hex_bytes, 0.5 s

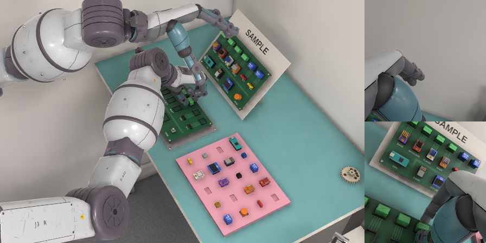R 28 1127 1027, 7 100 4, 92 -8 38, 3, tips 21 41 153, 24 74 155, 9 54 88. L 71 722 792, 70 66 -26, -51 21 -84, 119, tips 21 14 152, 30 -130 154, 6 -130 154. Base. Camera 1988, 0 77 64, 100 0 0

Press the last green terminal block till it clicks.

8067FB77981A80B801F398008008007F48037FF8007FE83C800800800800800800000800800800800800800800800800800800800
